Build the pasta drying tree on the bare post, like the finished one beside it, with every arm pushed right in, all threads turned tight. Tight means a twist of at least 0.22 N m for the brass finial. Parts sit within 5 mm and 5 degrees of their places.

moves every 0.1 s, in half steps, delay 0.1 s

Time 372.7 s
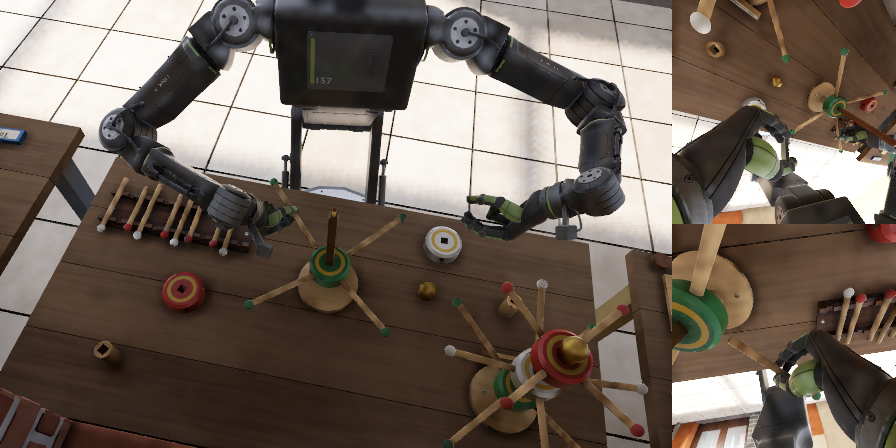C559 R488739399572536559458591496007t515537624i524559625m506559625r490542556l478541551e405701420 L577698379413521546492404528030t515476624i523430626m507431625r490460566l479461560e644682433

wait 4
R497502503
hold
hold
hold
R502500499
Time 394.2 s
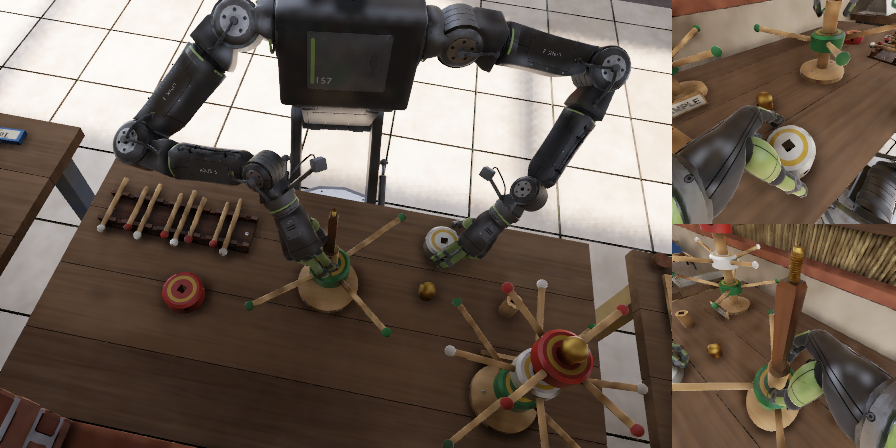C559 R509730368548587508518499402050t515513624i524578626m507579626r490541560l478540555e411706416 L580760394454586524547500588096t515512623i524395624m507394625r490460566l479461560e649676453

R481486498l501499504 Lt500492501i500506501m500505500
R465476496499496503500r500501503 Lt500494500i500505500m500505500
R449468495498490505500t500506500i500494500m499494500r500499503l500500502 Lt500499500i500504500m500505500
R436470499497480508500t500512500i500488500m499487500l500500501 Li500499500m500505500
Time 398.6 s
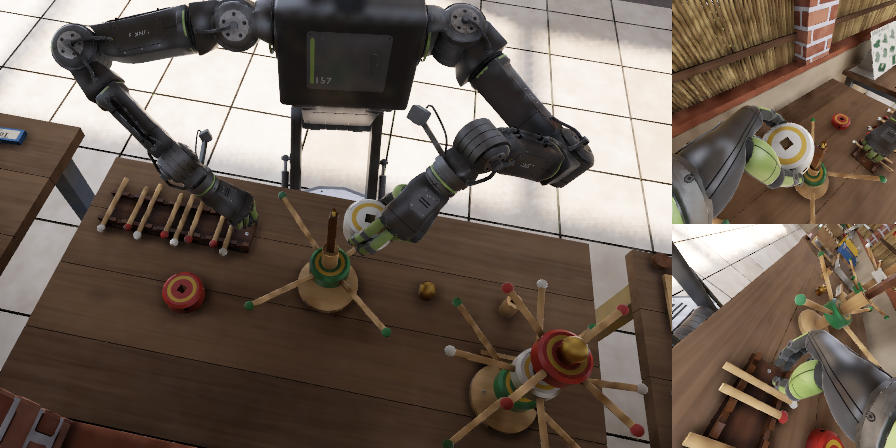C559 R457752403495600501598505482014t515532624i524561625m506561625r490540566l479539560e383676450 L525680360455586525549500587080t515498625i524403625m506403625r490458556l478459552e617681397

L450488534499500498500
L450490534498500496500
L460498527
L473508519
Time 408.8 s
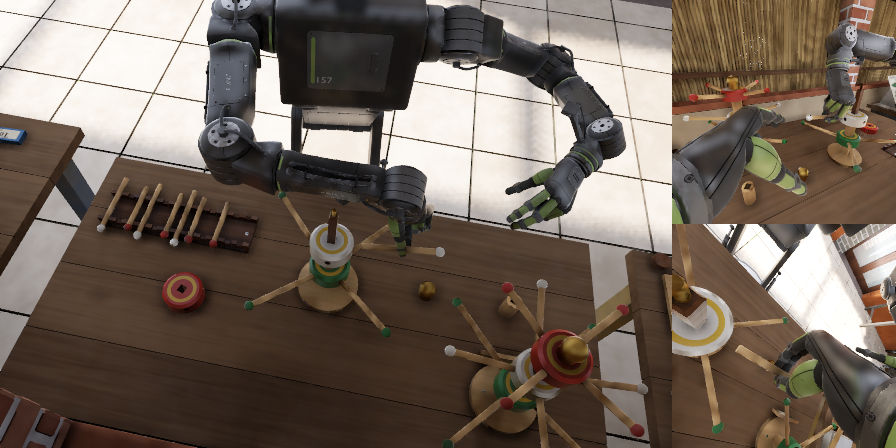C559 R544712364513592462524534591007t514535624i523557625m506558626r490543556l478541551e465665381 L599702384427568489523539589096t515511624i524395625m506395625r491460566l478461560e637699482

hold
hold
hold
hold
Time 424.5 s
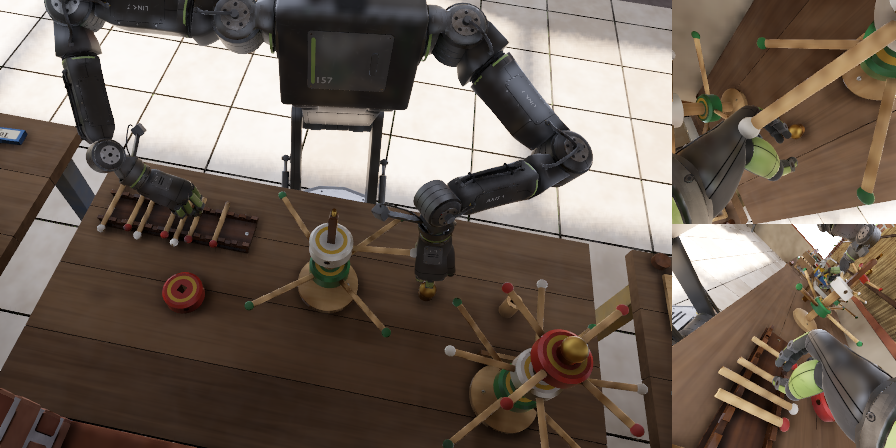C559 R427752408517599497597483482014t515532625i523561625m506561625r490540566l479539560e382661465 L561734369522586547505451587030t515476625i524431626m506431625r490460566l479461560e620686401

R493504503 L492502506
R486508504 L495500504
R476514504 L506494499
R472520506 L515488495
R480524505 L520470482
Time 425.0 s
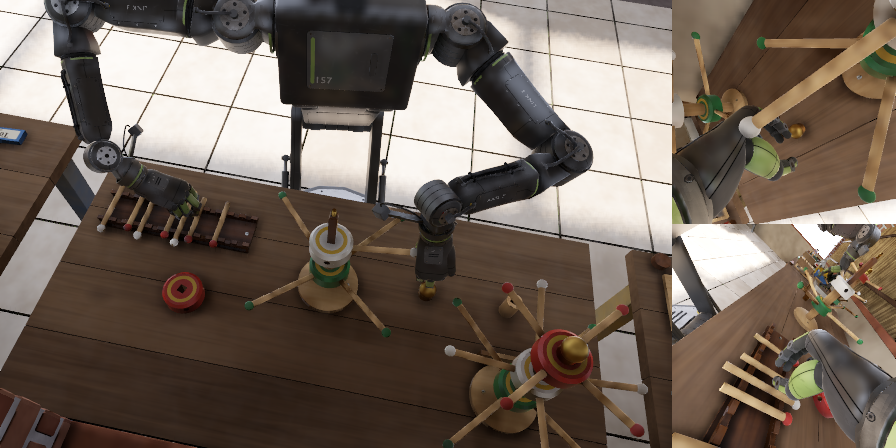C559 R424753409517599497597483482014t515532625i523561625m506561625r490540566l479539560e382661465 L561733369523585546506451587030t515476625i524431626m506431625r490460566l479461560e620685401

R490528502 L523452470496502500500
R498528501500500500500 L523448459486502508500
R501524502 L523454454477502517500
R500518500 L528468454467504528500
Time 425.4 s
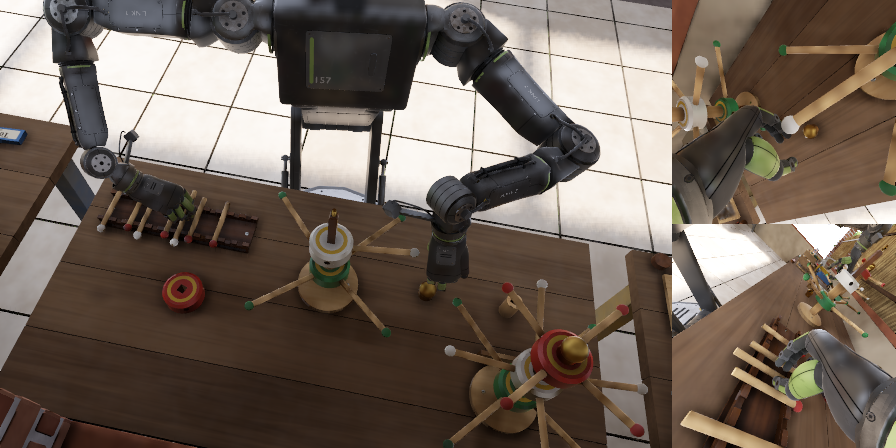C559 R421759409517598497597483482014t515532625i523561625m506561625r490540566l479539560e382663463 L565724362523588542508456589030t515476625i524431626m506431625r490460566l479461560e622681401

R502512499t500506500i500496500m500496500 L534482458459506536500
L535490462456504540500
Rt500505500i500496500m500496500 L535492466456504544500
Rt500504499i500499500m500499500 L531492472460506547500
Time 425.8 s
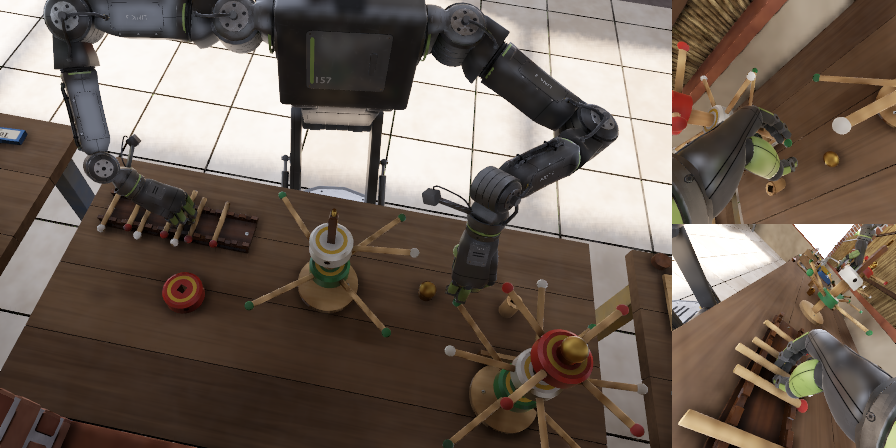C559 R422762409517599497597483482009t515535625i523559625m506559625r490540566l479539560e382664461 L571719351501599515518485597030t515476625i524431626m506431625r490460566l479461560e635680415

Rt501509497i500497499m500497499r500501498l500500498 L530492480462506548500
Rt501513495i499495498m500495497r500500497l501500497 L525492487467504548500
Rt501513495i499494497m500494497r500500497 L522492495472504546500
Rt501514495i499492497m500493496r500500497l501501497 L516492501478506543500
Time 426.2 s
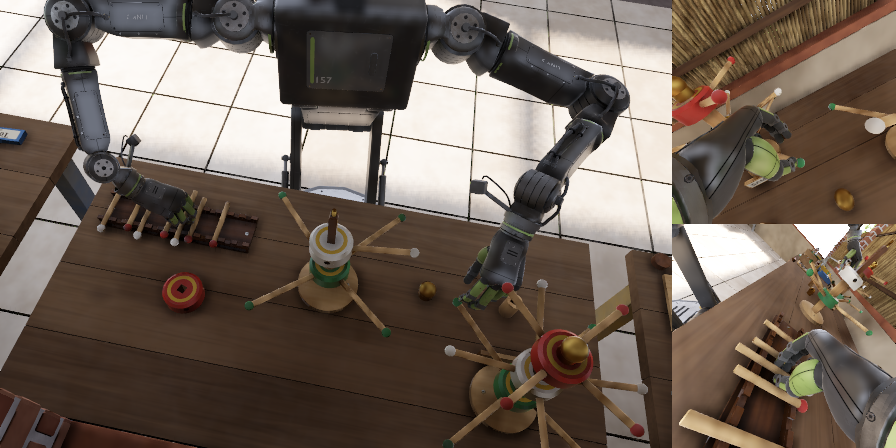C559 R422762409517599497597483482008t515536625i524559626m506559626r490540564l479539558e382664461 L576716345466593488521520596030t515476625i524431626m506431625r490460566l479461560e645678434

R501500502m500493497r500500497 L511492506482506539500
Rr500500497l500500498 L510494507487504530500
Ri498493498r500500497l500500498 L506496508493504523500
L501498511496504520500
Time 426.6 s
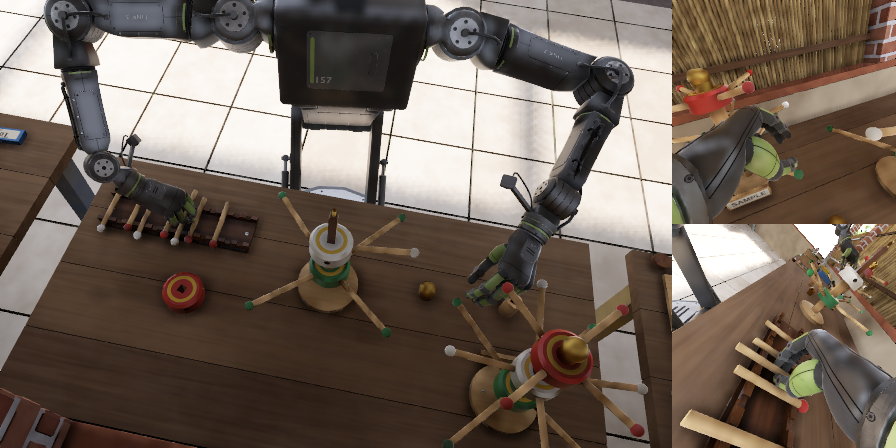C559 R422762409517599497597483482007t515537624i524558625m507559625r490540561l479540555e382664461 L578714345441578478517538591030t515476625i524431626m506431625r490460566l479461560e647676443

Rr500501497l500501498 L500496513497504517500
L500496513499504516500
L500494515499504516500
Rr499501499l500501499 L498494519499506516500
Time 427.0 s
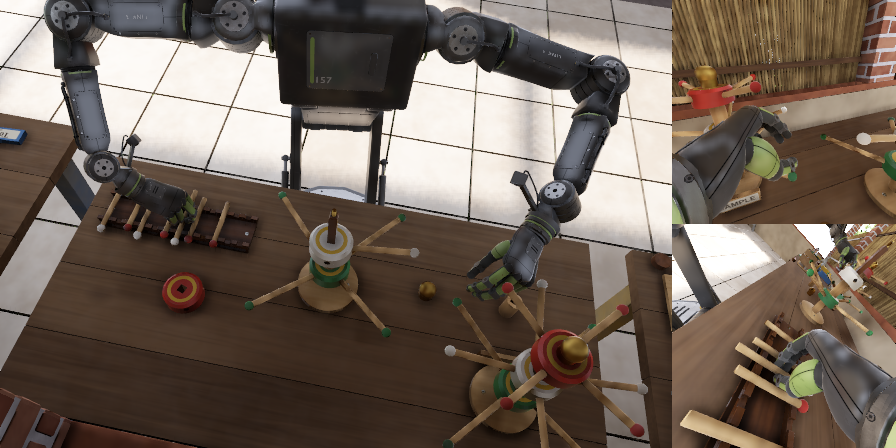C559 R422762409517599497597483482007t515537624i524559625m507559625r490541558l479540553e382664461 L578713348431569478514542590030t515476625i524431626m506431625r490460566l479461560e648678446

L499494522499506518500
L498494525499506518500e496528526
Rt502513496r500501499l500501499 L497494528501506517500e495530527
L497494532503506516500e494528531
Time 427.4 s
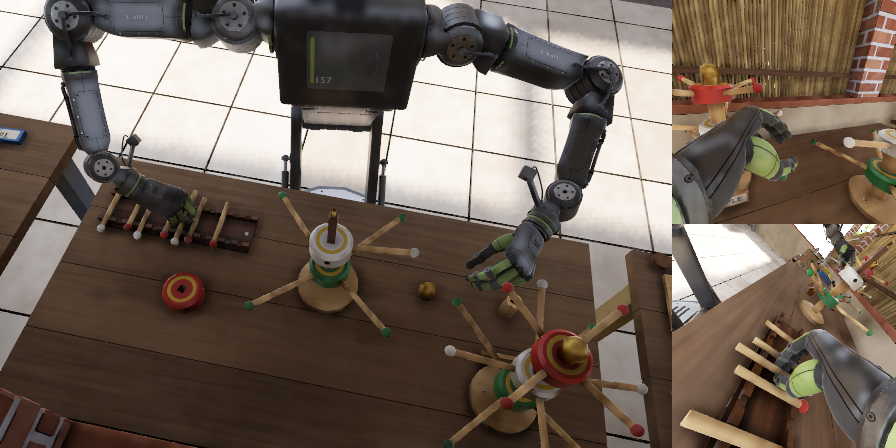C559 R422762409517599497597483482007t515537624i524559625m507559625r490542557l478541552e382664461 L578711352422560481512544589030t515476625i524431626m506431625r490460566l479461560e647683451

L497494537506506517500e493526534
L496494544507508516500e491528539
L495490551507510516500e490528542
L496490559511510515500e489524549
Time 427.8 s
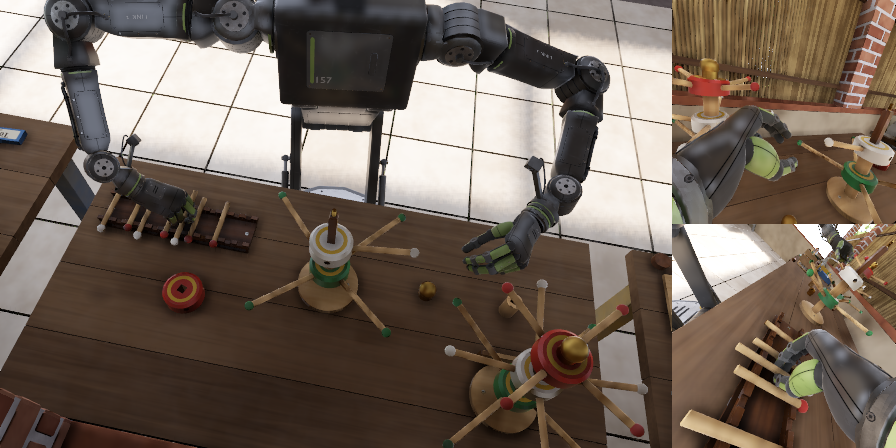C559 R422762409517599497597483482007t515536624i524559625m507559625r490542556l478542551e382664461 L577709361415550487511542590030t515476625i524431626m506431625r490460566l479461560e646689458

L497488565512512512500e487522554
L498488569512512508500e485518555
R500502500 L503488569513510505500e483516558
L513486567513510499500e487502554
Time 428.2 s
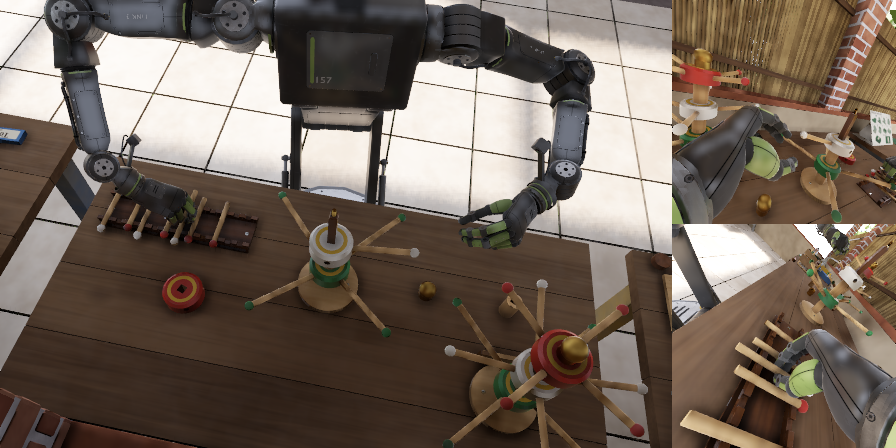C559 R422762409517599497597483482007t515536624i524559625m507559625r490542556l478542551e382664461 L576706375410544498515535592030t515476625i524431626m506431625r490460566l479461560e643694470

L526484561507508490500e492488554
L545484545500504480500e489492549
L564486526490498474500e484508533
L578488497481494469500e490512516
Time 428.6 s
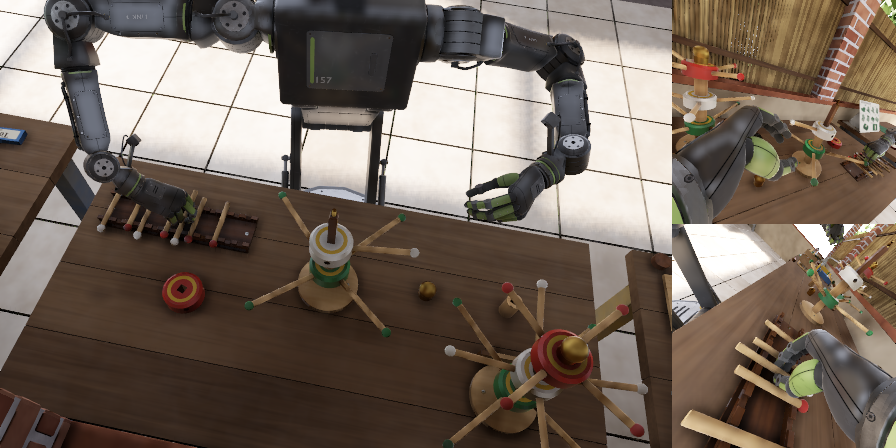C559 R422762409517599497597483482007t516536624i524559625m507558625r490542556l478542551e382664461 L582703389414550504521529593030t515476625i524431626m506431625r490460566l479461560e640693482

L578492478478490471500e496508500
L557494476482492480500
L532500483488496488500
L514500492
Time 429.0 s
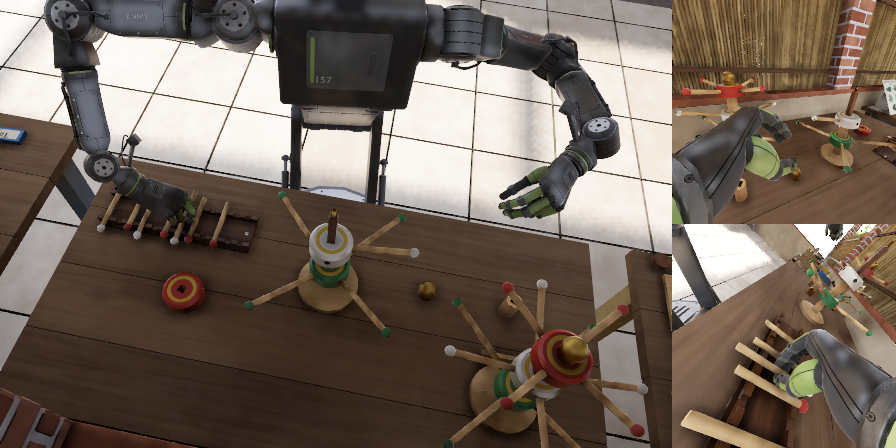C559 R422762409517599497597483482007t516536624i524559625m507558625r490542556l478542551e382664461 L598702386425566491522538590030t515476625i524431626m506431625r490460566l479461560e639695485

hold
hold
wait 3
R499500498 L499502498
hold
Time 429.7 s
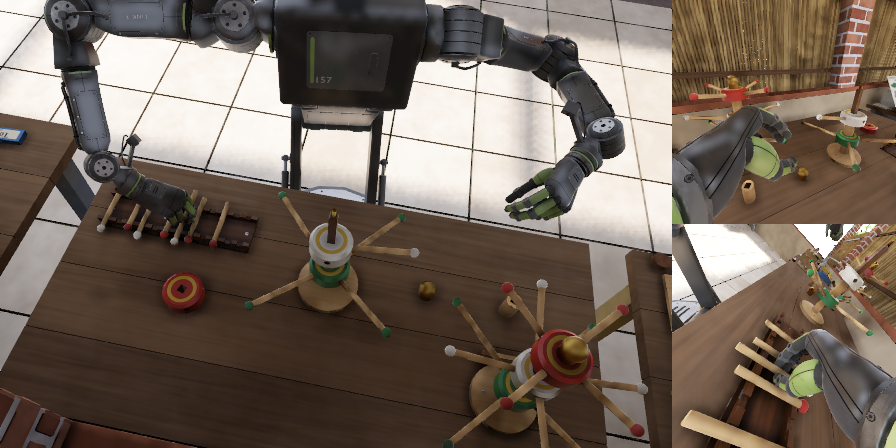C559 R422762409517599497597483482007t516536624i524559625m507558625r490542556l478542551e382664461 L600702385427567489523539589030t515476625i524431626m506431625r490460566l479461560e639695484

L499500498
R500502500
hold
Rt501510497i499495498m499495498 L500502500
Rt500503499i500498499m500498499
Rt500499500i500501500m500501500
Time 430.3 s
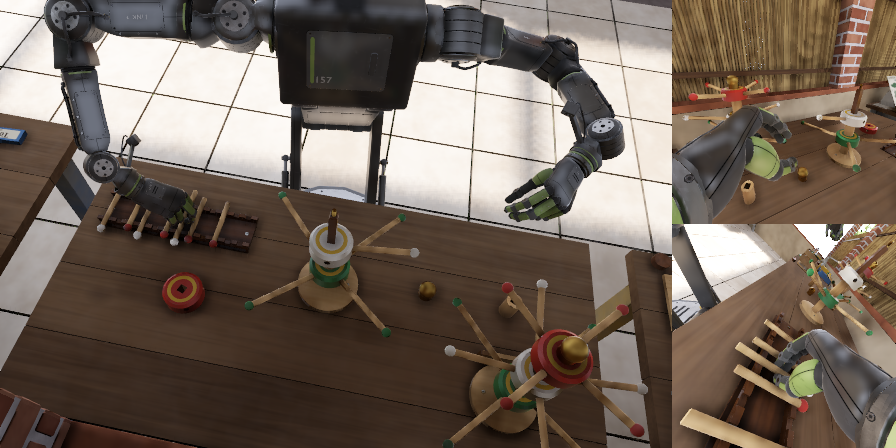C559 R421762409517599497597483482007t515536624i523559625m506559625r490542556l478542551e382664461 L599702385427567489523539589030t515476625i524431626m506431625r490460566l479461560e639695484

Rt500497500i500503500m500503500
Rm500503500
hold
Rm501500500
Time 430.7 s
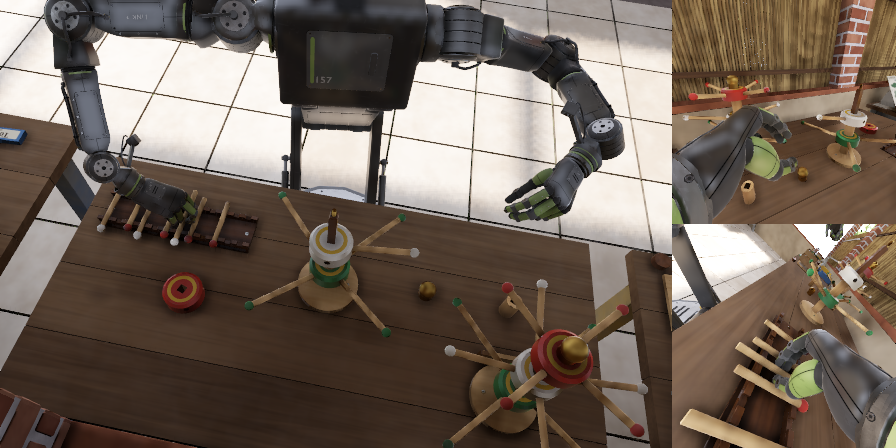C559 R421762409517599497597483482012t515534624i524561625m507562625r490542556l478542551e382664461 L599702385427567489523539589030t515476625i524431626m506431625r490460566l479461560e639695484

Rt500498500m500499500
R500502500t500504500i500495500m499495500r500498510l501497509
Rm499495500
Ri500495500m500495500
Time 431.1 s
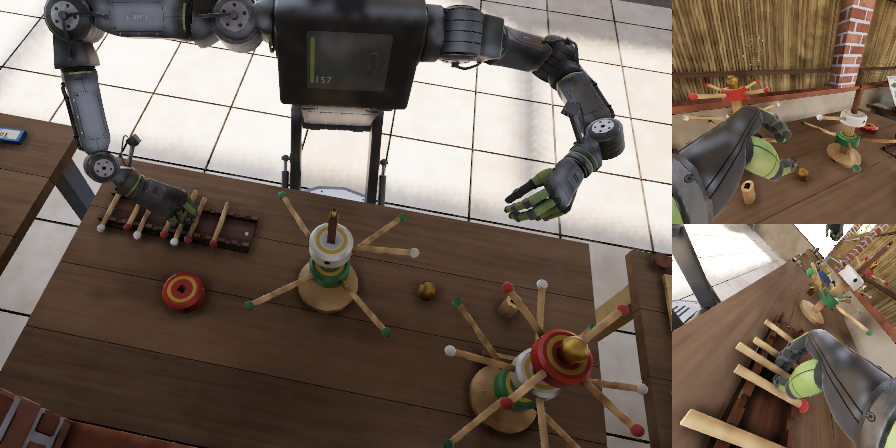C559 R421762409517599497597483482010t515535624i524560626m506560625r490541561l479540555e382664461 L599702385427567489523539589030t515476625i524431626m506431625r490460566l479461560e639695484

Rt500503499i500499499m500499499l500500502
Rt501508497i499497498m500497498r500500499l500500499
Rt501513495i499495498m499495497r500500497l501500497
Ri499494498
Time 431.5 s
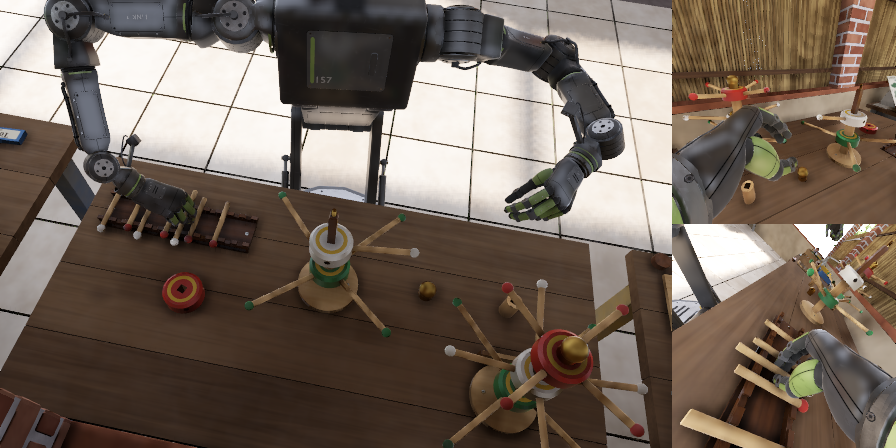C559 R421762409517599497597483482008t515536624i524559625m506559625r490540565l479539559e382664461 L599702385427567489523539589030t515476625i524431626m506431625r490460566l479461560e639695484

Rm499493497r500500497l501500497
R502502499i499493498r500500497
Rl500500498
Rr500500497l500500498
R499500498
R499496498i499494498m500495498r500501497l500501498
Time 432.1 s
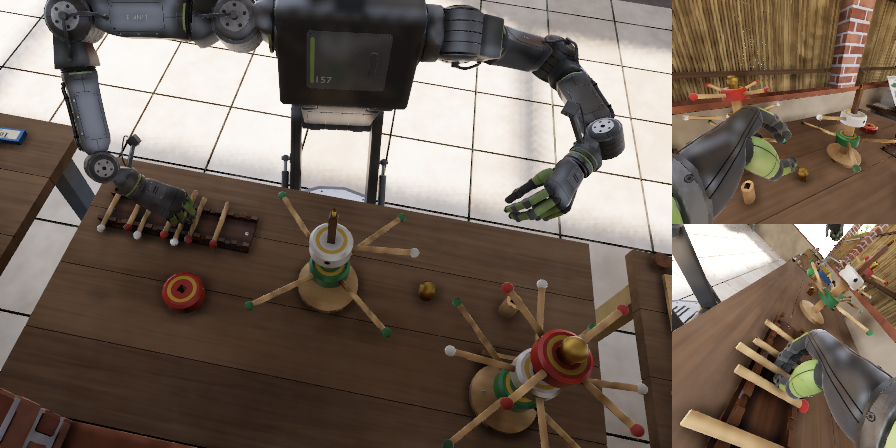C559 R422762409517599497597483482007t515536624i524558625m506558625r490540560l479539555e382664461 L599702385427567489523539589030t515476625i524431626m506431625r490460566l479461560e639695484

R500488500
R504470498
R508454494r500501498l500501498
R522444481499500503500
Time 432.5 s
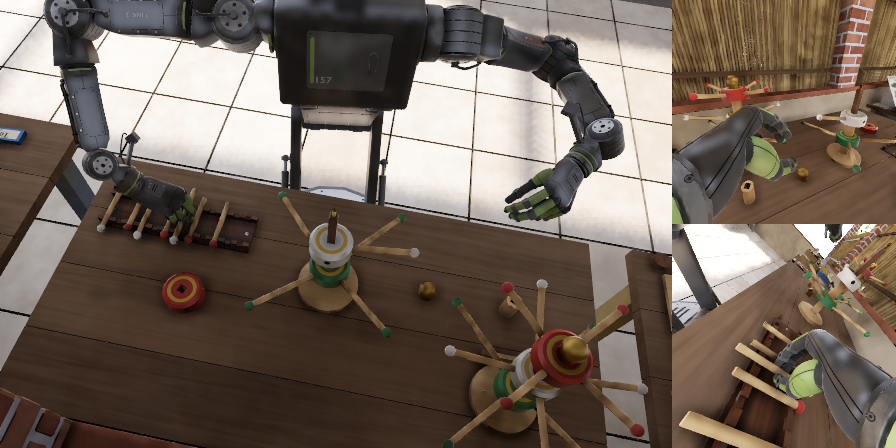C559 R422759409517599497597483482007t515536624i524558625m506558625r490541558l479540553e382663462 L599702385427567489523539589030t515476625i524431626m506431625r490460566l479461560e639695484

R539440465498500505500
R557440446495500509500r499501499l500501499
R570440433493500510500
R579440422493502510500
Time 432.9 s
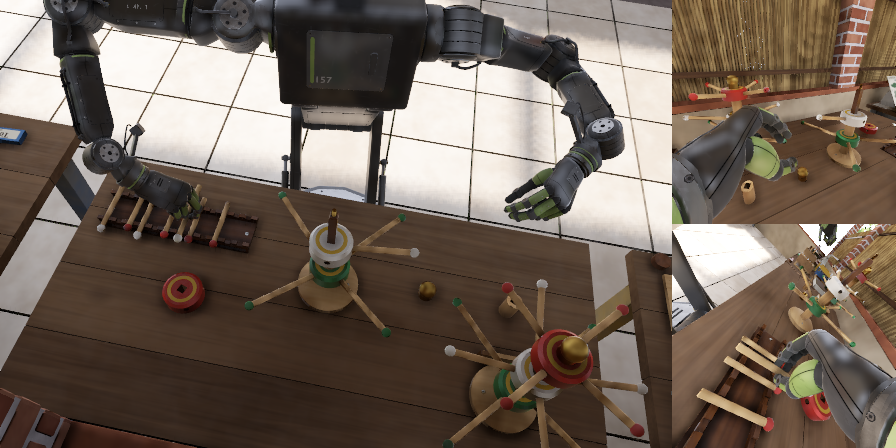C559 R429746402513599495598487483007t515536624i524558625m506558625r490542556l478541551e382661464 L599702385427567489523539589030t515476625i524431626m506431625r490460566l479461560e639695484

R580444420494502511500
R579448418492502512500
R582450414492502510500e516530405
R582454414491502509500e525520396
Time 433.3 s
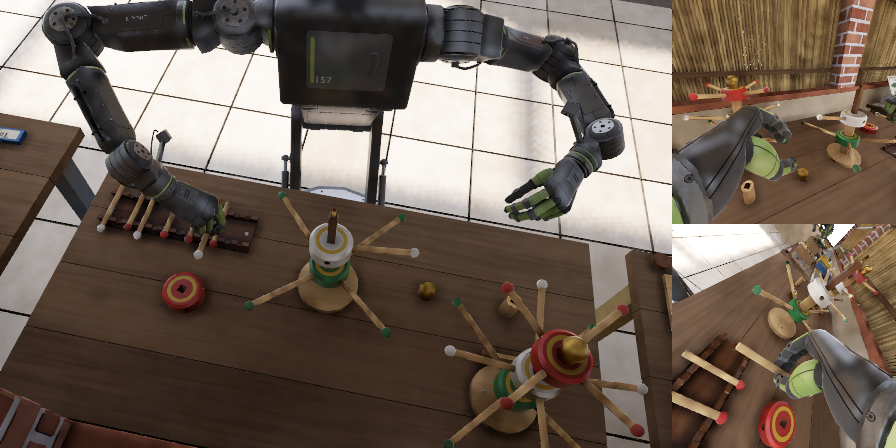C559 R446733383504599490598495483007t515536624i524558625m506558625r490542556l478542551e382668450 L599702385427567489523539589030t515476625i524431626m506431625r490460566l479461560e639695484

R581458413491502509500
R583462412493502508500
R584466414494500505500
R585468417493500503500
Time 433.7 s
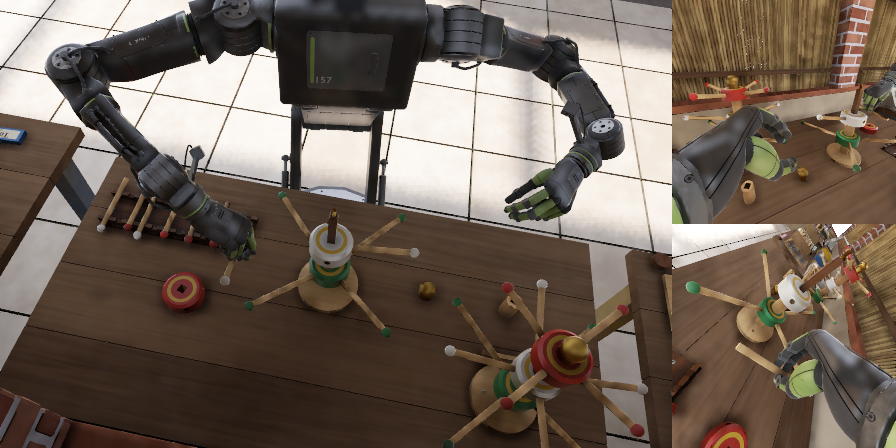C559 R464724363497599484598500482007t515536624i524558625m506558625r490542556l478542551e390672426 L599702384427567489523539589030t515476625i524431626m506431625r490460566l479461560e639695484

R590468417
R593468420496500500500e580488406
R593472425496500500500
R590474433
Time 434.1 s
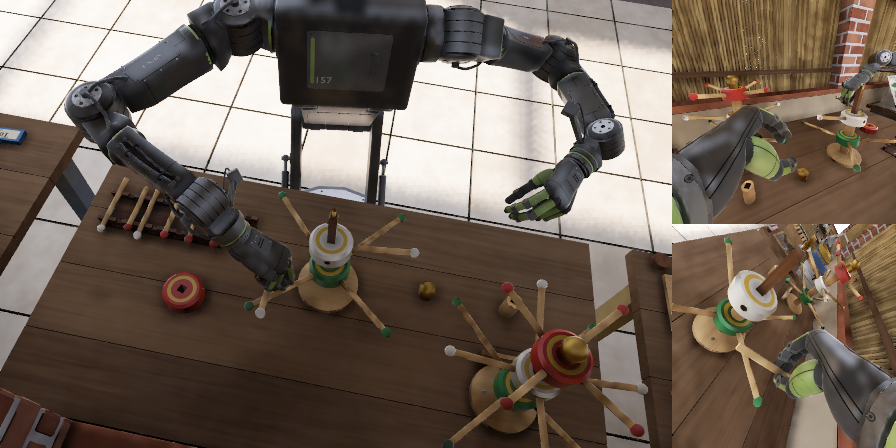C559 R484717345495598481598501482007t515536624i524558625m506559625r490542556l478542551e405671404 L599702384427567489522539589030t515476625i524431626m506431625r490460566l479461560e639695484

R581478446497500497500
R560490473
R539504500
R521510517
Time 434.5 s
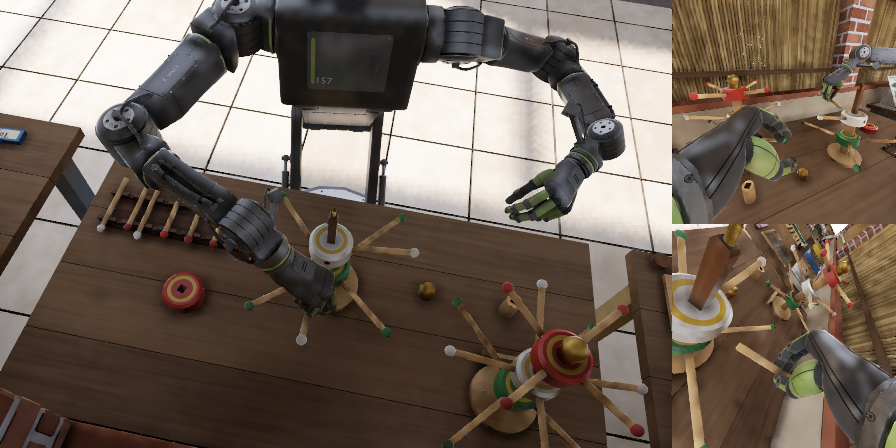C559 R502713333496598479598500482007t515536624i524558625m506559625r490542556l478542551e421670392 L600702384427567489522539589030t515476625i524431626m506431625r490460566l479461560e639695484

R508510523
R499508518
R498504510
hold
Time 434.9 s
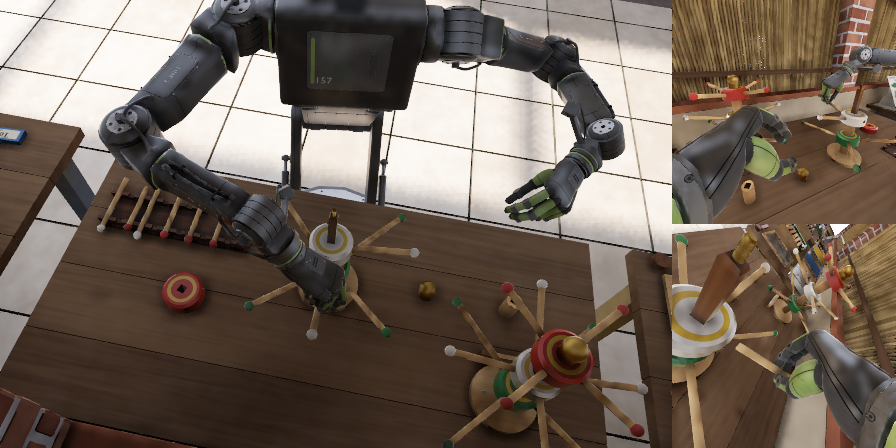C559 R505714336496598479598500482007t515536624i524558625m506559625r490542556l478542551e422671392 L600702384427567489523539589030t515476625i524431626m506431625r490460566l479461560e639695484

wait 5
R499500503
R497500503
hold
hold
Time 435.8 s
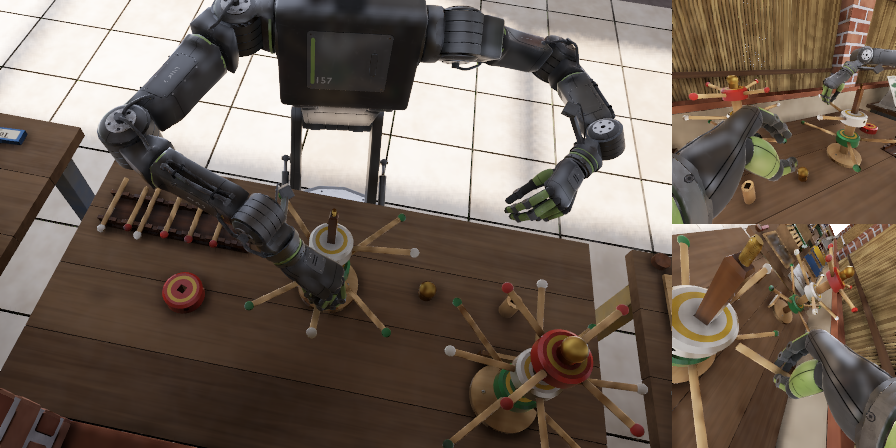C559 R504715337496598479598500482007t515536624i524558625m506559625r490542556l478542551e421671392 L600702384427567489523539589030t515476625i524431626m506431625r490460566l479461560e639695484

hold
R499500503
R498502505
R497504508
R496504511
R498502510
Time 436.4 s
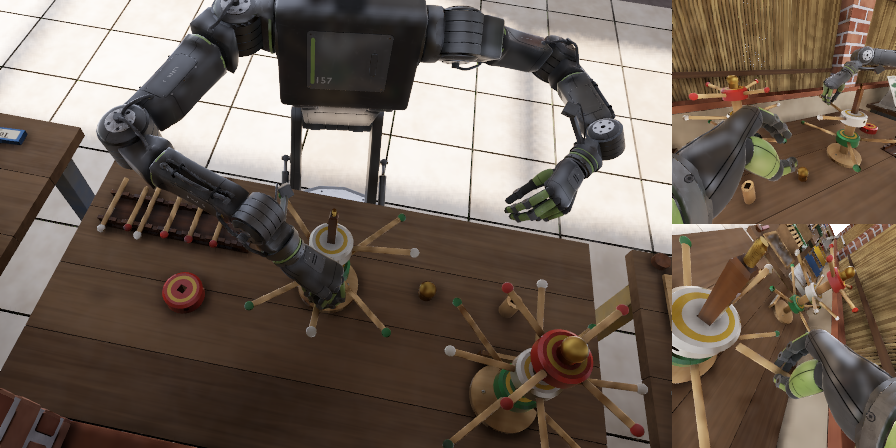C559 R504715338496598479598500482007t515536624i524558625m506559625r490542556l478542551e421671393 L600702384427567489523539589030t515476625i524431626m506431625r490460566l479461560e639695484

R499500507
R501498506
R501498506
R498498505
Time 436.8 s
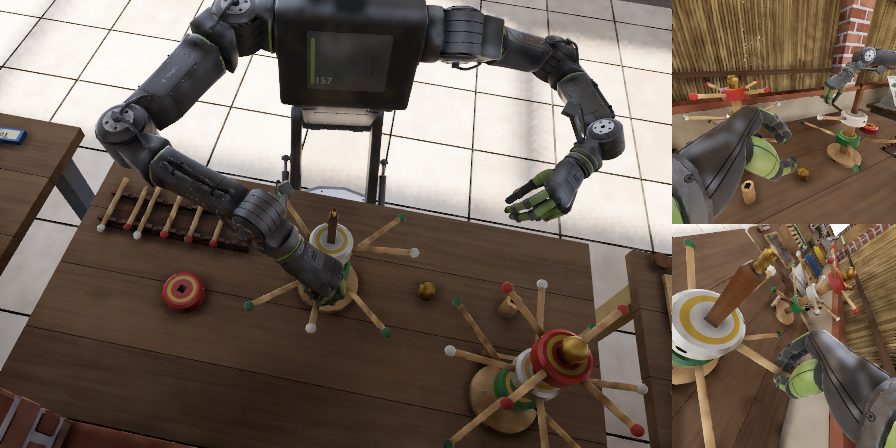C559 R504715339496598479598500482007t515536624i524558625m506559625r490542556l478542551e420671393 L600702384427567489523539589030t515476625i524431626m506431625r490460566l479461560e639695484

R498498505
R500498504
R501498506t502512496i498493497m500494497r500501500
hold
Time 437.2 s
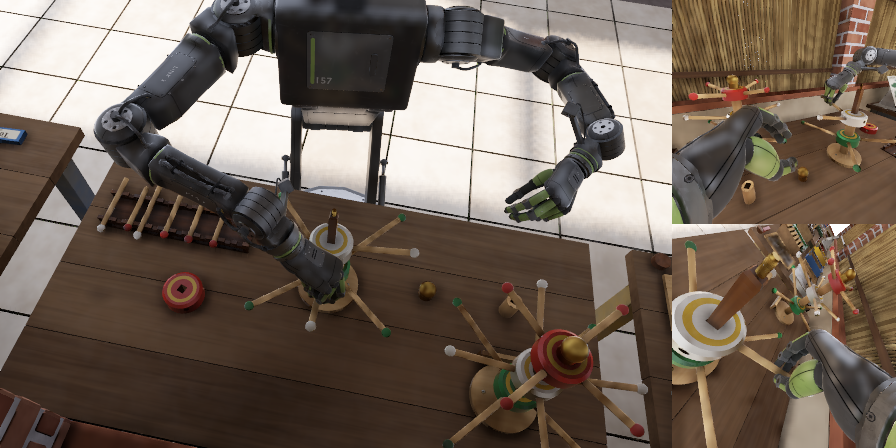C559 R504715340496598479598500482007t515536624i524558625m506558625r490542556l478542551e419671393 L599702384427567489523539589030t515476625i524431626m506431625r490460566l479461560e639695484

R500500504
R499500498
R498500495e505492496
R498500495
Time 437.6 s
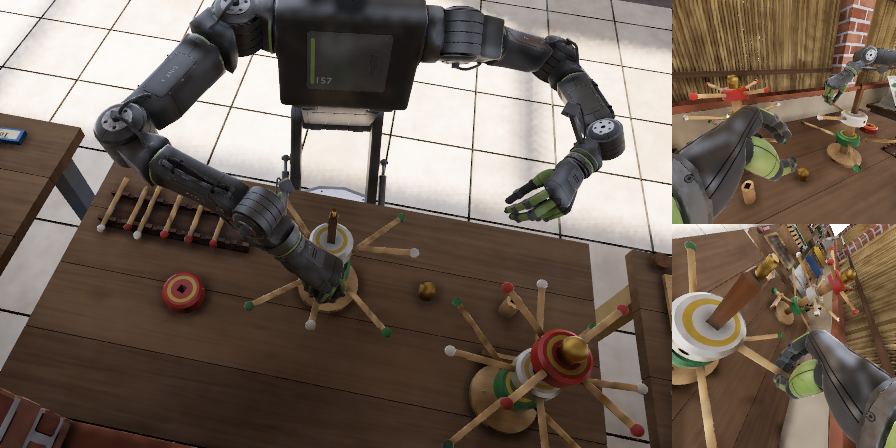C559 R504715340496598479598500482007t515536624i523558625m506558625r490543556l478542550e420671393 L599702384427567489523539589030t515476625i524431626m506431625r490460566l479461560e639695484

hold
hold
hold
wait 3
R499502498
